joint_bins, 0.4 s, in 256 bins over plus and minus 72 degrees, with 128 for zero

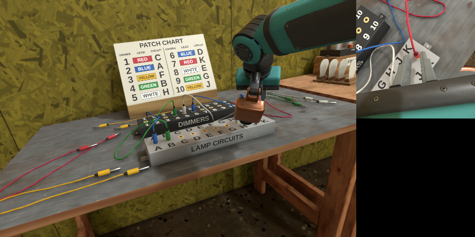R joints 10 -33 133 -31 58 -122, 386 -159 116, 32 -50 -81, -84 -54 0, 18. Camera 4 355 312, 81 -46 -36, -53 -84 -11

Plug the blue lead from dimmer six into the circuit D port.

140 145 105 145 153 137 41
